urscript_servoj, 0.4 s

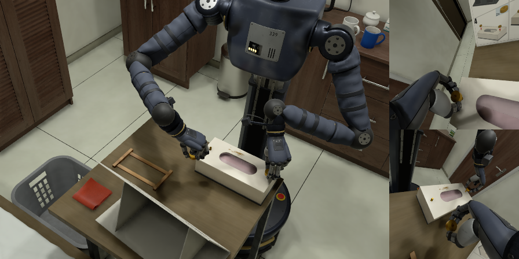R joints 48 36 -60 96 91 -80 -69, 438 -95 919, 1 0 -100, -44 90 0, 22, tips 15 27 124, 24 65 125, 6 64 125, -10 41 57, -22 41 52. L joints 17 34 -60 132 -6 -114 93, 357 162 891, 0 0 -100, -81 -58 0, 23, tips 14 -27 124, 23 -65 126, 6 -65 125, -10 -43 56, -22 -42 51. Torso joints 778. Base. Camera 1347 292 1974, -67 -29 -69, -44 90 5
servoj([0.8296, 0.6280, -1.0414, 1.6703, 1.5919, -1.4011, -1.2014]) # right
rq_move(196) # right
set_thumb([0.015, 0.027, 0.124]) # right
set_index([0.024, 0.065, 0.125]) # right
set_middle([0.006, 0.064, 0.125]) # right
set_ring([-0.010, 0.041, 0.057]) # right
set_little([-0.022, 0.041, 0.052]) # right
servoj([0.2932, 0.5988, -1.0523, 2.3112, -0.1041, -1.9944, 1.6291]) # left
rq_move(195) # left
set_thumb([0.014, -0.027, 0.124]) # left
set_index([0.023, -0.065, 0.126]) # left
set_middle([0.006, -0.065, 0.125]) # left
set_ring([-0.010, -0.043, 0.056]) # left
set_little([-0.022, -0.042, 0.051]) # left
set_torso([0.778])
set_base([0.000, 0.000, 0.0000])

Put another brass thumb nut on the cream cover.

servoj([0.9099, 0.5027, -1.2239, 1.7300, 1.6507, -1.7149, -1.6358]) # right
rq_move(234) # right
set_thumb([0.016, 0.037, 0.122]) # right
set_index([0.023, 0.058, 0.123]) # right
set_middle([0.006, 0.059, 0.123]) # right
set_ring([-0.010, 0.042, 0.057]) # right
set_little([-0.022, 0.042, 0.051]) # right
servoj([0.2946, 0.5984, -1.0511, 2.3146, -0.1029, -1.9983, 1.6279]) # left
rq_move(234) # left
set_thumb([0.016, -0.038, 0.121]) # left
set_index([0.023, -0.059, 0.124]) # left
set_middle([0.007, -0.061, 0.124]) # left
set_ring([-0.010, -0.043, 0.055]) # left
set_torso([0.777])
set_base([0.000, 0.000, 0.0001])
